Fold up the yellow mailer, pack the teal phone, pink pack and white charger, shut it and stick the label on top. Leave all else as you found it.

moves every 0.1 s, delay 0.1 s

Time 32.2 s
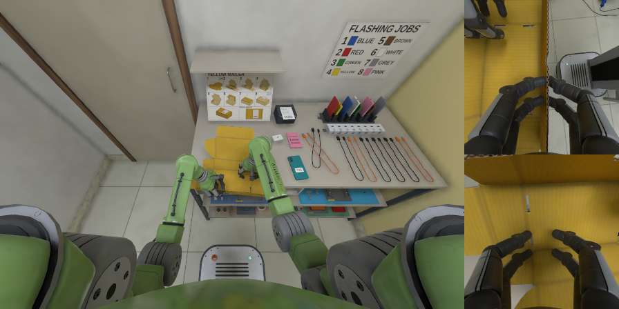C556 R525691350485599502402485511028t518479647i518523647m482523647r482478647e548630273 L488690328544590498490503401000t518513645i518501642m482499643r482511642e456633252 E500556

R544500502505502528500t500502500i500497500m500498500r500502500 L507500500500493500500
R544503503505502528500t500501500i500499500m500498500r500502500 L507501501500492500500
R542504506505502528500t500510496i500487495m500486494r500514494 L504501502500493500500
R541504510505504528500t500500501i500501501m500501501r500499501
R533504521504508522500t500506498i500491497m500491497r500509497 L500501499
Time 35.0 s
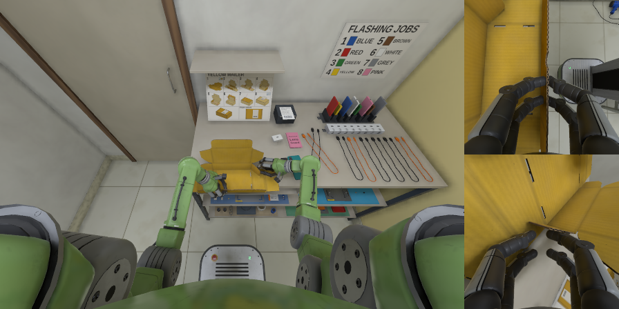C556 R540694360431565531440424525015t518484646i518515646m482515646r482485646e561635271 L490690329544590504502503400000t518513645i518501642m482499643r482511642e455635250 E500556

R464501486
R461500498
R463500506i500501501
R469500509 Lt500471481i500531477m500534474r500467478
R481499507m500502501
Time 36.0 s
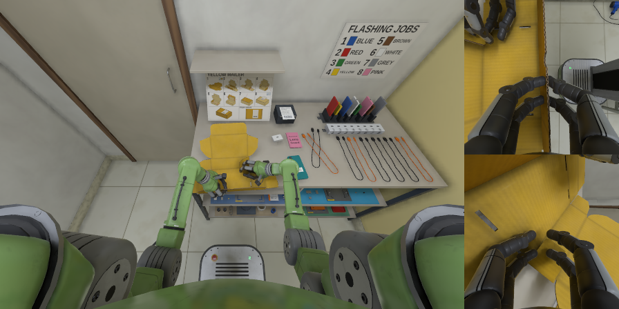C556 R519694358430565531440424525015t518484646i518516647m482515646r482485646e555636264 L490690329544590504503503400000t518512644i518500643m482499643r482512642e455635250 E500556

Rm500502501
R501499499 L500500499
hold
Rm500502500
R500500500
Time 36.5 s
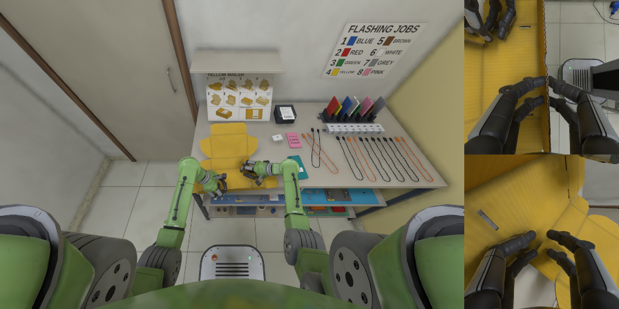C556 R519694358430565531440424525015t518484646i518516646m482516647r482485646e555636264 L490690329544590504503503400000t518512644i518500643m482499643r482512642e455635250 E500556

Lm500533475r500466477
R510497493499499500500t500494500i500506500m500508500r500493500
R527492480496497499500t500488500i500512500m500515499r500488500
R532485474489499496500t500484500i500516500m500522499r500483500
R524478477480505492500t500485500i500515500r500484500
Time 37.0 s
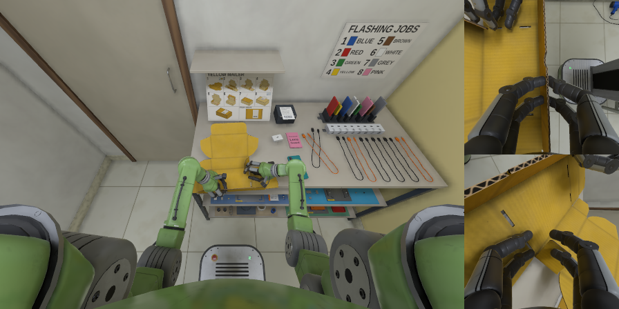C556 R526692353431567526439426527031t518476646i518523646m482526646r482477646e556636262 L490690329544590504502503400000t518512645i518500643m482499643r482512642e455635250 E500556

R515476482474509489500m500508500
R510476483472511487500m500501500
R505480480473510485500r500498500
R500484475474509482500
R496488471475508480500
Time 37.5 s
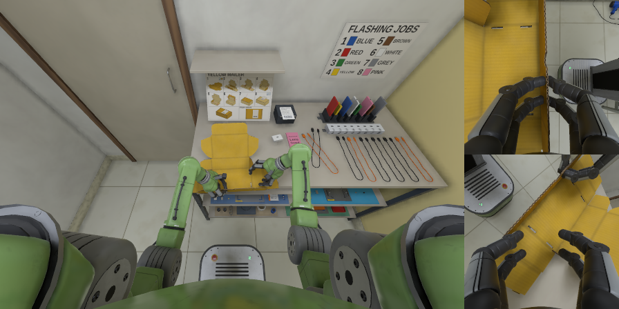C556 R533681342452587502433462564055t518464646i518535646m482537646r482464646e556627264 L490690329544590504502503400000t518512645i518500643m482499643r482512642e455635250 E500556

R494491468476507479500m500499500
R495494474481505483500
R498497486490502491500
hold
R500500499
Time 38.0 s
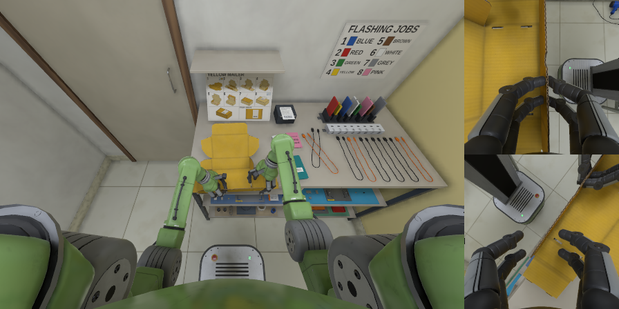C556 R533678330476595478435502576055t518464646i518535646m482536646r482464646e553619267 L490690329544590504502503400000t518512645i518500643m482499643r482511642e456635250 E500556

hold
hold
Lr500466476
R499500498
hold
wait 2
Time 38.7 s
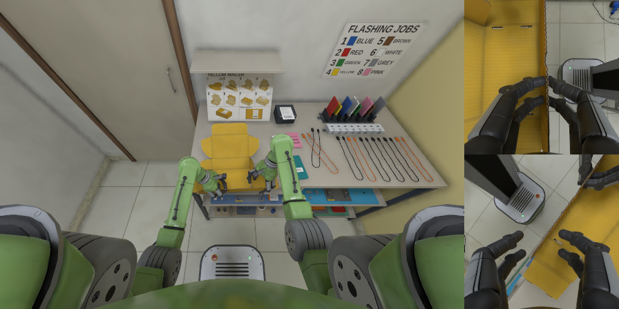C556 R532678330476594477435502576055t518464646i518535646m482536646r482464646e552619267 L490690329544590504502503400000t518512645i518500643m482499643r482511642e455635250 E500556

R501510500499498500500
R501520501499496501500
R501525501
R501524500501498501500 L500500500499501500500
R499517499504492502500 L500500504492503500500
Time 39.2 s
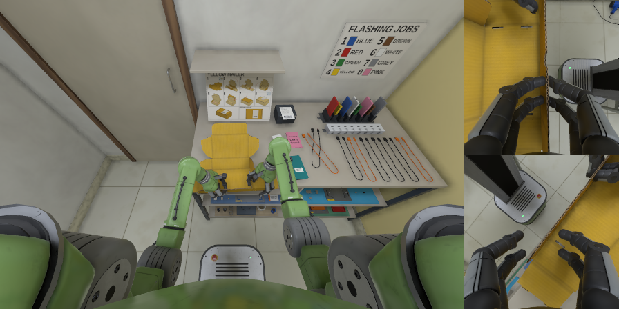C556 R533687330476594475432502573055t518464646i518535646m482536646r482464646e552622269 L490690329544590503502503400000t518512645i518500643m482499643r482511642e455635250 E500556

R498507500507484505500 L500500508486505500500m500532476
R498501503509479505500 L500500507489504500500
R499499506510478505500
R498498506510477505500
R496497506511477505500
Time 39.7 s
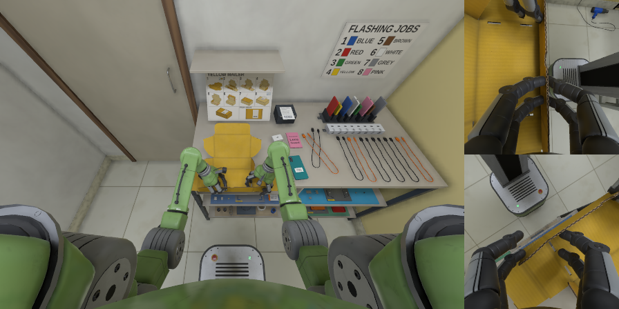C556 R532690332475595480413487547056t518464646i518536646m482536646r482464647e552626267 L490690331544589489497489401000t518512644i518500643m482499643r482511642e456633261 E500556

R494497506511477504500
R491498507512478504500r500501500
R487499507513479505500
R483498507513482508500i500501501r500502500 Li500531478r500465475
R482495506511491515500
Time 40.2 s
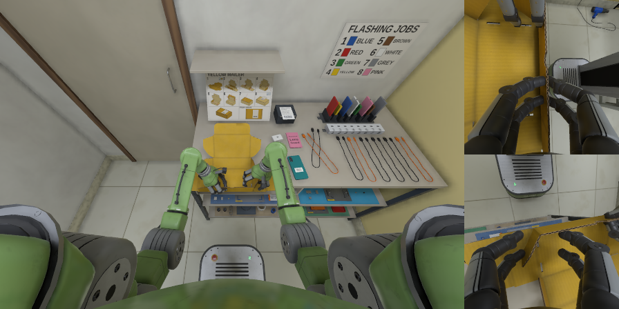C556 R527689337472596490404473504055t518464646i518535646m482536646r482463647e552629266 L490690331544589489497489401000t518512644i518500643m482499643r482511642e456633261 E500556

R483493506508500521500
R484492504505503525500r500503500
R484491503502502526500t500502500
R482494501501501526500t500506500r500500499
R482495500500501525500t501506500r500499500
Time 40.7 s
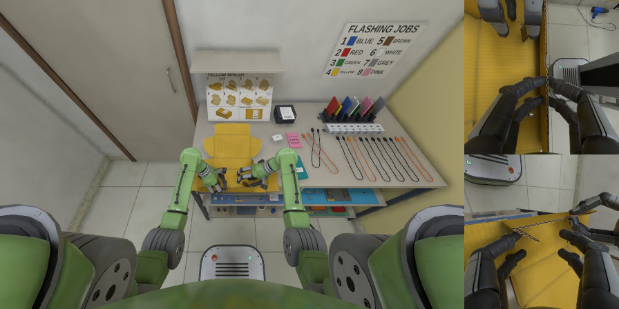C556 R517685340437578498422437498059t518461647i518536647m482536646r482465647e554632264 L490690331544589489497489401000t518512644i518500643m482499643r482511642e456633261 E500556

R488497499500501516500i500500499
hold
R499499498500500501500t500502500
Rt500501500
R500500499
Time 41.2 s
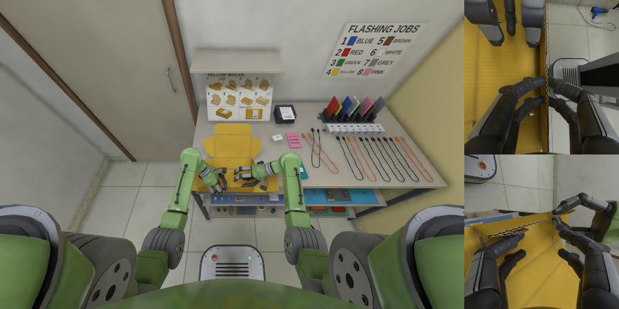C556 R512684339423564498436423499054t519466647i518536646m482536646r482464647e555633264 L490690331544589489497489401000t518512644i518500643m482499643r482511642e456633261 E500556

R503499500t500504500i500497500m500497500r500503500
R520494503500500502500t500505500i500492500m500492500r500508500
R537488507500501505500t500505500i500489500m500489500r500511500
R543483510498505511500t500505500i500495500m500495500r500505500
R539481511494509516500t500505500i500495500m500496500r500505500
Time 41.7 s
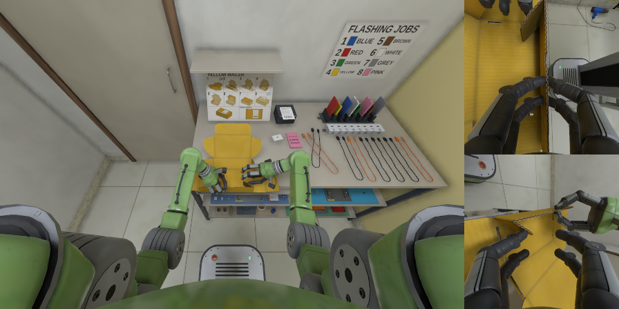C556 R523680342420560500440420500042t519471647i518528646m482528646r482472647e557632267 L490690331544589489497489401000t518512644i518500643m482499643r482511642e456633261 E500556

R525485510487511515500t500505499i500495499m500495499r500506499
R511490509481511513500t500512496i500482495m500482495r500519494
R502494507477510512500t500503500i500497500m500497500r500503500
R498497506476510511500t500497501i500503501m500503501r500496501
R497498506475510511500i500508503m500508503
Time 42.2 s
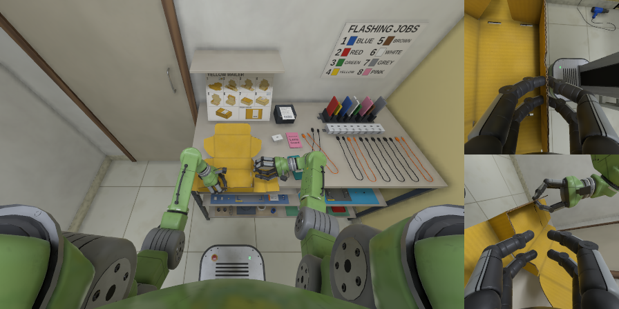C556 R531674348408538502465414537022t519480645i518518645m482518645r482483645e564628276 L490690331544589489497489401000t518512644i518500643m482499643r482511642e456633261 E500556

R496498505475510510500
R496498505475509510500e504498509
R495498504475509510500i500501500m500501500
R495498505475509510500 Li500532477m500532477r500465474
R495498505475510510500
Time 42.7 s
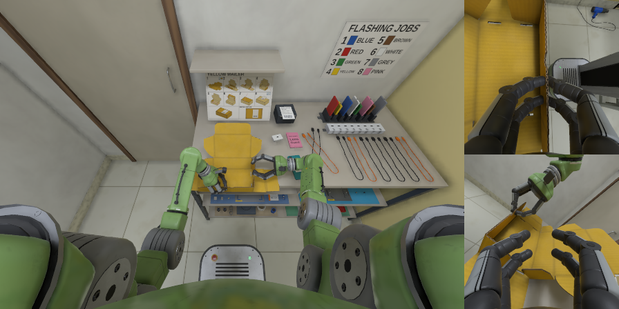C556 R529672351403522504489438578034t519475646i518525647m482525647r482476646e566626282 L490689331544589489497489401000t518512644i518500643m482499644r482511642e456633261 E500556

R494499504475510510500
R494499504475509510500
R494499505476509510500
R493499508476510509500e497502497
R490501512480511508500e494508494 Le500499501
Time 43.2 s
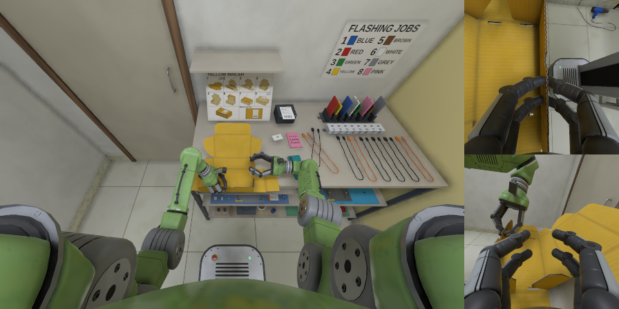C556 R526671354401509514512481597034t519475646i518525647m482525647r482476646e566625284 L490689331544589489497489401000t518512644i518500643m482499644r482511642e456633261 E500556

R488502515486510506500e493507496
R491502510492507503500
R496500503497503501500
R499499499
R500499499
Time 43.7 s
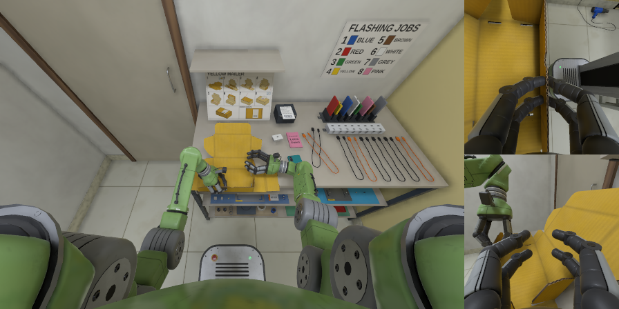C556 R522672360403505524524501597034t519475646i518525647m482525647r482476646e564626282 L490689331544589489497489401000t518512644i518500643m482499644r482511642e456632261 E500556

R500501499500500500500
R500507500497500500500
R500513500493501500500
R501514494494499500500
R501510487497496500500
R500505482499494500500
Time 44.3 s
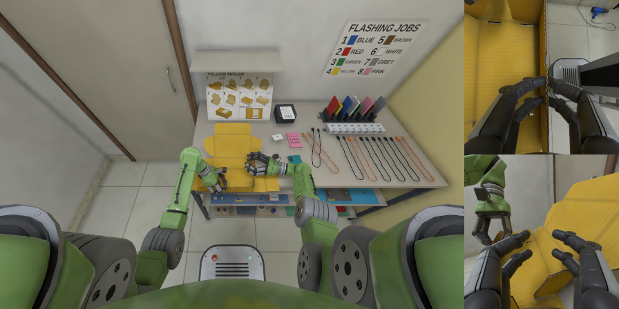C556 R522676359403507524524508597034t519475646i518525647m482525647r482476646e565627284 L490689331544589489497489401000t518512644i518500643m482499644r482511642e456632261 E500556

R500503479499493500500
R500503477499492501500
R499505478500491501500
R497509485503493501500
R495511492507494501500
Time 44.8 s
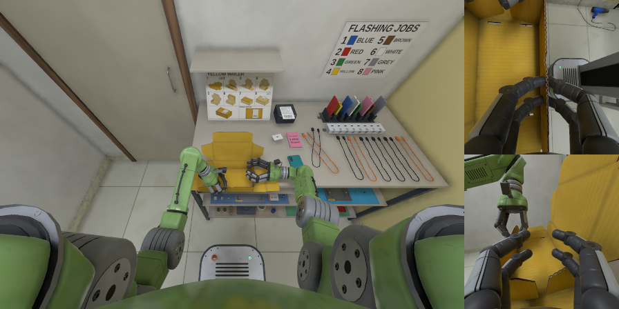C556 R523678350401507511512507599034t519475646i518525647m482525646r482476646e566627285 L490689331544589489497489401000t518512644i518500643m482498644r482511642e456632262 E500556

R490510496505494501500
R487508497501495500500
R489508497m500505501
R494508496499498501500m500506501 Lt500473483i500533475r500465473
Rm500506501
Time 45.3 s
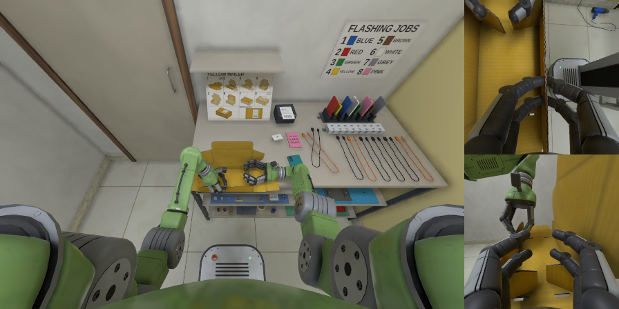C556 R519680349400507504504499600034t519475646i518525647m482522646r482475646e565627289 L490689332544589489497489401000t518511644i518499644m482499644r482511642e456632262 E500556

Rm500506501
Rr500500501 L500500501500500500500
Rm500506501
L500500500
R498507496 Lt500473484i500534474
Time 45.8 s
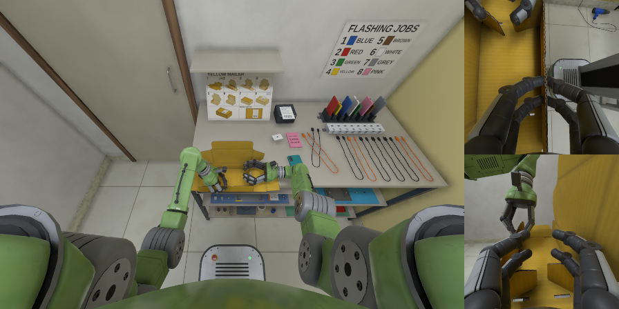C556 R519680349400507503503499600034t519475646i518525647m482524647r482475647e565627290 L491689332545589490498489401000t519511644i518499644m482499644r482511642e456632263 E500556

L500500501500500500500
Rm500506500
Rr500500499
hold
Lt500475485i500532476m500531479r500467475
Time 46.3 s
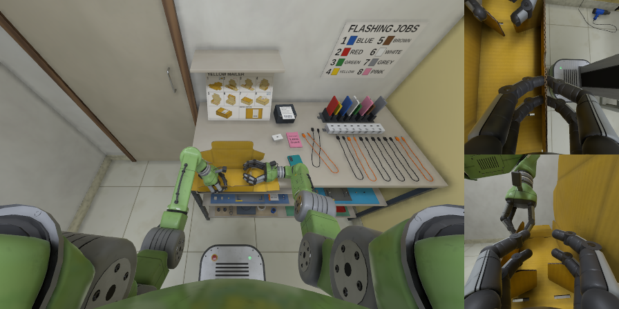C556 R519680349400507503503499600034t519475646i518525647m482525646r482476647e565627290 L491689332545589490499489401000t519511644i518499644m482499644r482511642e456632262 E500556

Rr500498500 L500500500t500488494i500517490m500516491r500482490
L500499498499502500500t500501500i500499500m500499500r500500501
Lt500502500i500499500r500501500
L500500499t500502500i500499500r500501500
Lm500501499
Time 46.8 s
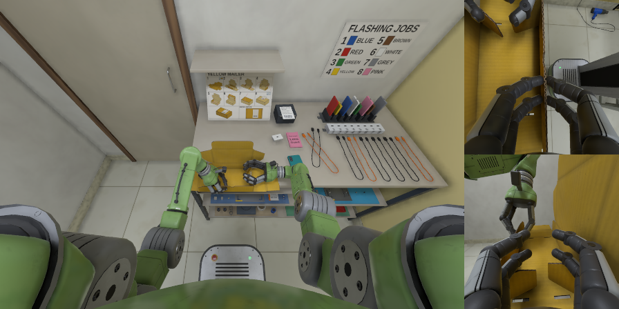C556 R519680349400507503503499600034t519475646i518525647m482525646r482475646e565627290 L491689332545589489497489401001t519513644i518496645m482496645r482513643e456632263 E500556

L500500500i500502499
Rm500505501 L498489500t500498500i500503499m500502499
L496471500t500497500m500503499
L488465507504504500500i500504499
L477471518511510498500m500504498r500499500
L469482526516515496500t500501500i500496500m500497500r500500501
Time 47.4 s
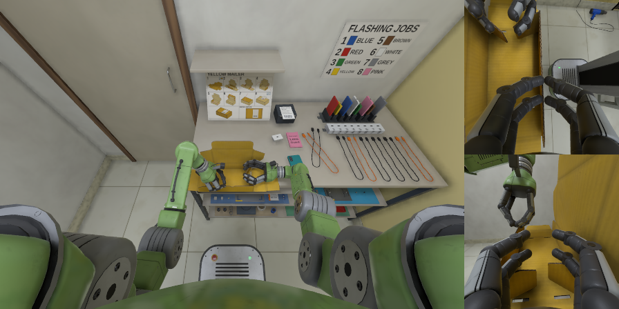C556 R519680349400507503503499600034t519475646i518525647m482526647r482475646e565627290 L488679333544589490495492400000t519511644i518497644m482496645r482513642e456629263 E500556

Rr500499501 L465492528519519495500t500502501i500490501m500490501r500502502
L464499523519521493500t500503501i500489501m500489502r500502503
L465504515518522491500t500503502i500492502m500491502
Rr500499500 L467506510518522490500i500495501r500501502
Rm500504500 L467506508518522490500i500498501
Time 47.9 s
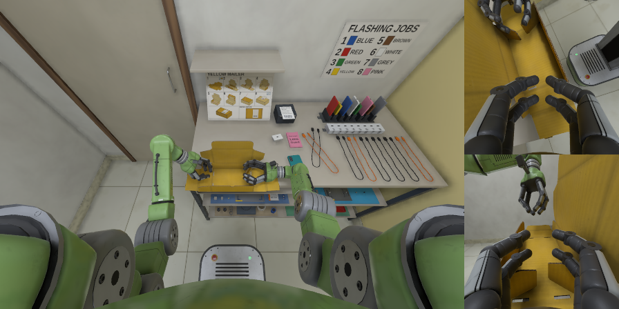C556 R519680349400507503503499600034t519475646i518525647m482526647r482475647e565627290 L470675344554584502463526411011t519514646i518487645m482487646r482515645e451630268 E500556

L468508507518522490500t500501500
L469510508518522491500
L472515512520520492500
L477520517523518494500
L482526523525513496500
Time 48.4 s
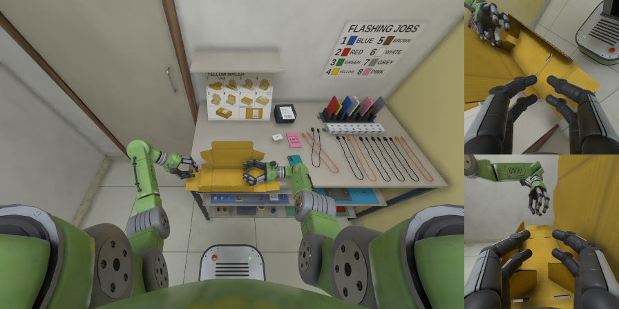C556 R519680349400507503503499600034t519475646i518525647m482525647r482475647e565627290 L453679348570572505441561446014t519516646i518485646m482485646r482515646e442631276 E500556

L488530530526508498500
L496527538521501500500
L503518545512492501500
L505510537505490502500
Rr500499499 L504504518
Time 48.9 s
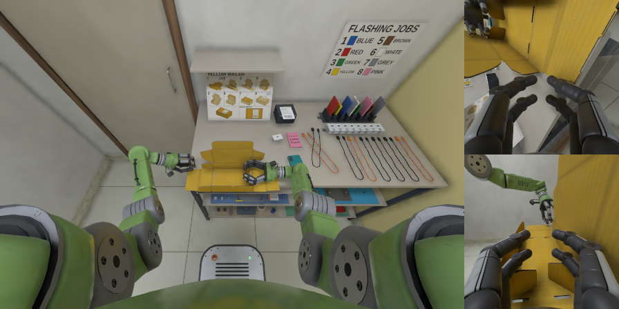C556 R519680349400507503503499600034t519475646i518525647m482525647r482475647e566627290 L448692366574563523440577479014t519516646i518485646m482485646r482515646e436632285 E500556

L502501505
L501501500
Rr500499500
Rm500504501
L501500501
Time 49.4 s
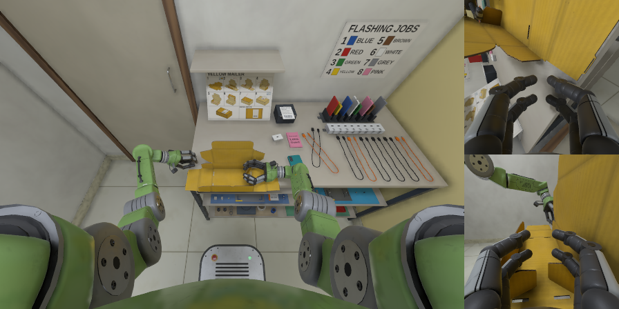C556 R519680349400507503503499600034t519475646i518525647m482525647r482475646e566627290 L448693371571564528440577477014t519516646i518485646m482485646r482515646e436632287 E500556

Rr500498501 L502500502
L502500502
hold
hold
Rm500504500 L518500501
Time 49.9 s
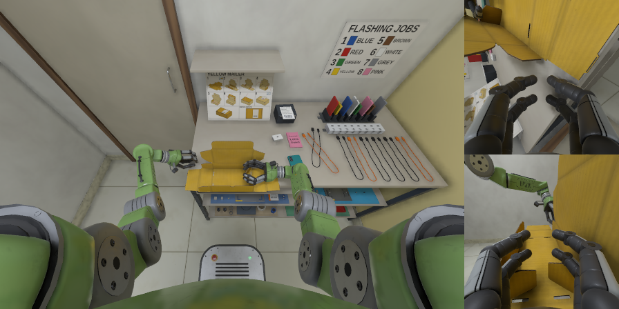C556 R519680349400507503503499600034t519475646i518525647m482525647r482474647e566627290 L449693371571564528440577477014t519516646i518485646m482485646r482515646e436632287 E500556

L534500500
L533500490
Rm500504500 L524500479
Rm500504500 L517500471500500499500
Rr500500501 L515500468
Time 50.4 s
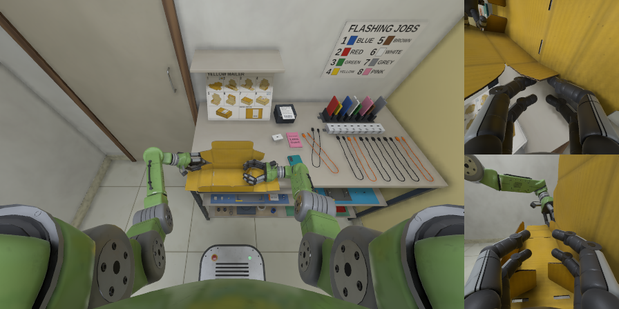C556 R519680349400507503503499600034t519475646i518525647m482525647r482474647e565627290 L462693366571565528440576477015t519516646i518485646m482485646r482515646e443636279 E500556

Rr500500501 L517501468i500499500
Rr500499500 L521501470
Rr500500499 L525501476
Ri500501500 L527500482
L529501491i500498501
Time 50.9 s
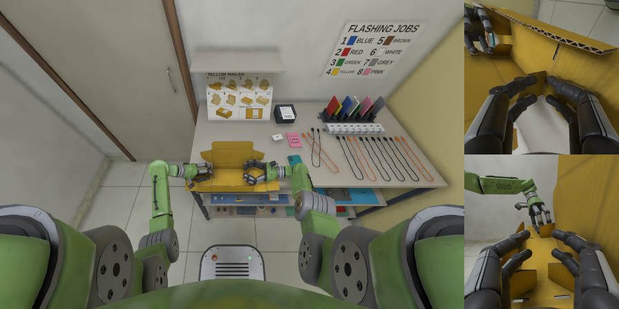C556 R519680349400507503503499600034t519475646i518525647m482525646r482476647e565627290 L473693351571564528440576477014t519516646i518485646m482485646r482515646e450641262 E500556

L529501500
L525501509i500499500m500498501
L519500514
L511500511i500501500m500497501
L500500505500501500500m500497501
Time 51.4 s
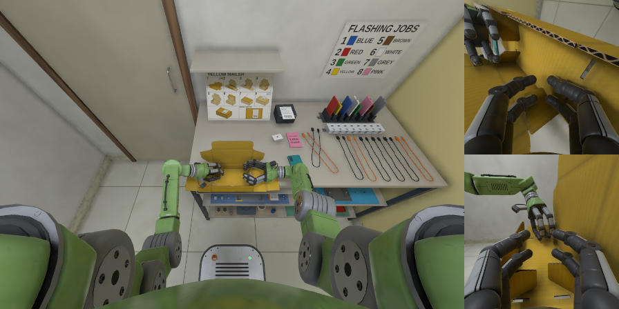C556 R519680349400507503503499600034t519475646i518525647m482525646r482476646e565627290 L485693353572564528440577477016t519516646i518484646m482486646r482515646e453642261 E500556

Rr500498501 L479501499500505500500
Rm500505501 L459500496500509500500
Ri500499500 L450501493500512500500
Rr500498500 L450501490500513500500
Rm500504501 L452501484499515500500m500501500
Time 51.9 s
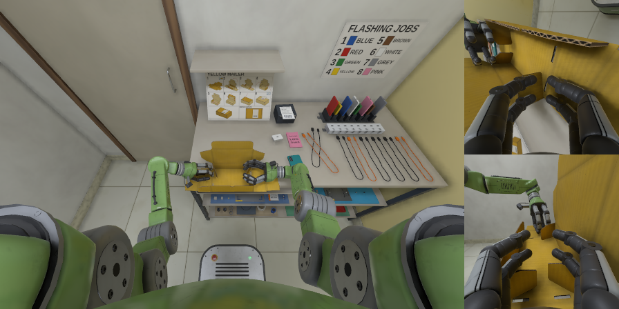C556 R519680349400507503503499600034t519475646i518525647m482525647r482475647e565627290 L469693350575564518438577486015t519516646i518485647m482483647r482515646e448640267 E500556

L456500478499516501500
L468500468500513501500
Rr500499500 L482500460500508501500
Rm500504500 L494501455e510508470
Ri500501500 L503500456499502500500e515509466
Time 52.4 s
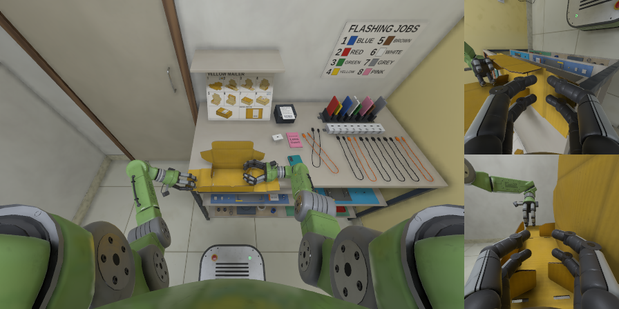C556 R519680349400507503503499600033t519475646i518524647m482525647r482474647e566627290 L453693334577564503436577498015t519516646i518485647m482484647r482515646e443638268 E500556

L517500470
L527501489
Rr500499500 L523501512
Rm500503500 L514501529
L513500536
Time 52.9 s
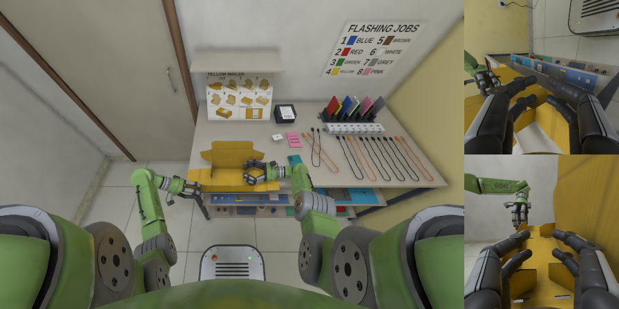C556 R519680349400507503503499600034t519475646i518525647m482526647r482475647e565627290 L461692328577564502436577499015t519516646i518485647m482485647r482515646e449641258 E500556

L518500533
L523500528m500499500
L527500522
L531500514
L532500506i500499500
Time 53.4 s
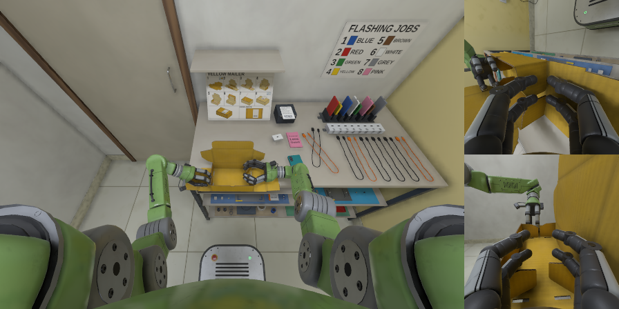C556 R519680349400507503503499600034t519475646i518525647m482526647r482475647e566627289 L472693342577564501436577499012t519516646i518487646m482486646r482515646e447639270 E500556

Rm500502500 L530500498i500496501m500498500
L525500491i500496501
L514500492
Rm500502501 L505500497m500501500
Rm500501501 Lm500501500
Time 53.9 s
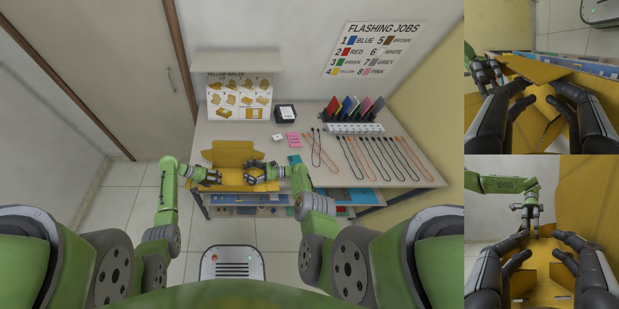C556 R519680349400507503503499600034t519475646i518525647m482526646r482475647e565627290 L484692341577564502436577499015t519516646i518485647m482484646r482515646e451641266 E500556

Rr500498500
Rm500501500
hold
L500500500
hold
Rr500498500
hold
Rm500501500
hold
L488500500t500506500i500493500m500494500r500506500
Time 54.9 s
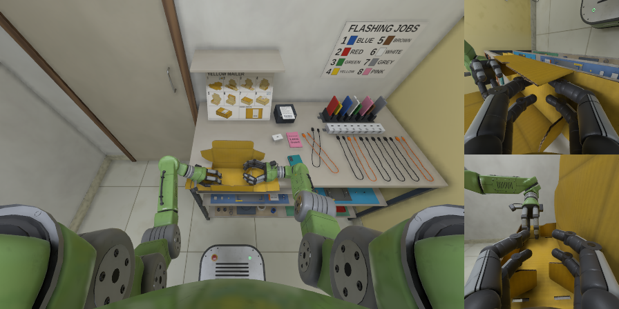C556 R519680349400507503503499600034t519475646i518525647m482525647r482475646e565627289 L484693341577564502436577499016t519516646i518484647m482485646r482515646e451641266 E500556

L467499500t500510500i500487500m500489500r500511500
L452495499500500501500i500486499m500490500
L447491497500500504500i500489499
L448487493500500508500i500497500
L450483488499500513500i500503500
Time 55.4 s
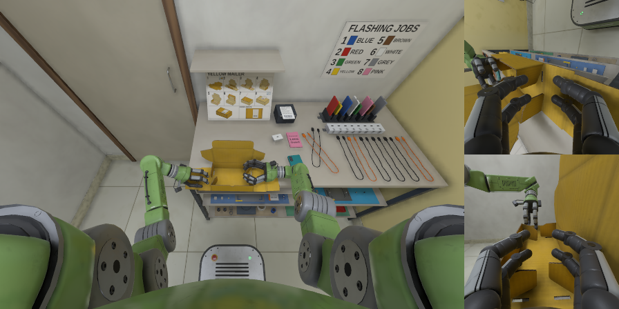C556 R519680349400507504503499600034t519475646i518525647m482525647r482475646e566627289 L463690339574567502433575498040t519526646i518469646m482474646r482526646e447639268 E500556

L451487483499501515500
L452499478499501515500i500504500
L463505480499501511500
L482504490499501506500
Rm500502500
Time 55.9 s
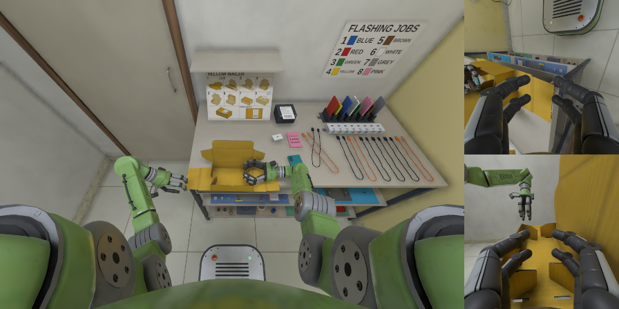C556 R519680349400507503503499600034t519475646i518525647m482525647r482475646e566627290 L440687330558581502419558498036t519526646i518474646m482474646r482526646e444637264 E500556

hold
Rr500498501 L501500500
L500509500
Rr500498501 L499527501500501500500
L507532501500502500500
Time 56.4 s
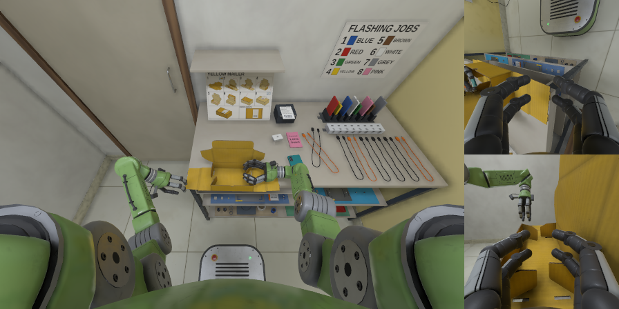C556 R519680349400507503503499600034t519475646i518525647m482525646r482475647e565627290 L440691329558582501418558498035t519526646i518474646m482474646r482526646e444637264 E500556

Rr500498500 L522523501
L530504503501501502500
L529482506
L524471515
L522473528500499498500
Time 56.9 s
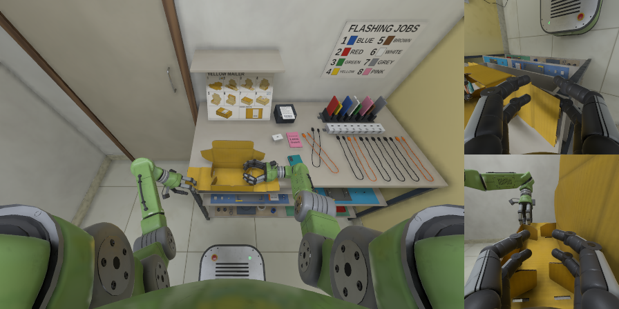C556 R519680349400507503503499600034t519475646i518525647m482525646r482475647e565627290 L451693332556583500417556501035t519526646i518474646m482474646r482527646e448640262 E500556

L525478534
L531479532500500501500r500498500
Rr500498499 L536480523500500507500
Rm500499500 L538481512501500513500e514499505
L539483504501500516500e517500501
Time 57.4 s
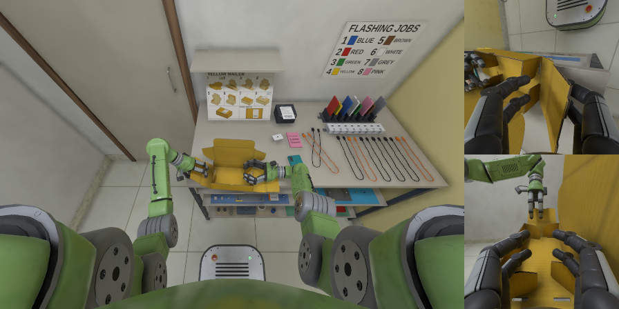C556 R519680349400507504504499600034t519475646i518525647m482526647r482475646e566627289 L466682346551586499414551500037t519527647i518474646m482474646r482527647e449636271 E500556

Rr500498500 L540487500501500517500t500498500e518498501
L532492500501500514500e515497502
Rr500498501 L516497500t499497499e507498502
Rm500499501 L496499501500500497500e497499501
Rr500498501 L477499501499500488500t500496499e488500500
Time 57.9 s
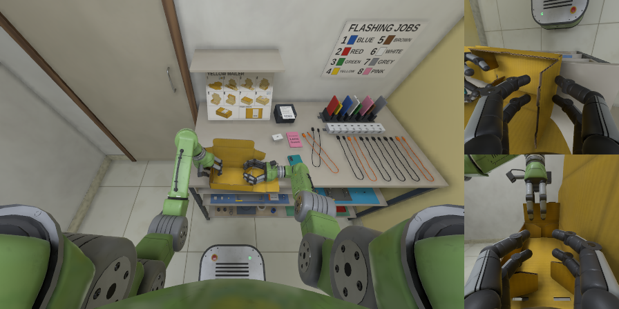C556 R519679349400507503503499600034t519475646i518525647m482526646r482475646e565627289 L480677347531595500405531500037t518528647i518474646m482474646r482527647e456635272 E500556

L466498501499500483500t500497500e483500502
Rm500499500 L461497501500500481500e481499504
L457495501500500483500e479496508
Rr500497500 L453493502499500487500t501500500
Rm500499499 L452496503499500489500t500501500
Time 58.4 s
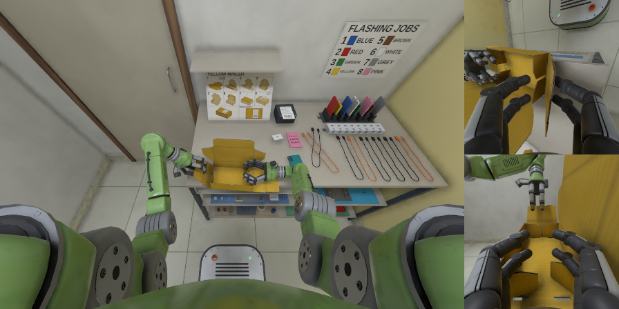C556 R519680349400507504504499600034t519475646i518525647m482525647r482475647e565627289 L461675347558582500418558500034t518524647i518474646m482474646r482526647e448635273 E500556

L455505502500500489500t500502500
Rr500497501 L460517501500500488500
L464525501499500488500
L475532501499500487500
L490539501500500486500
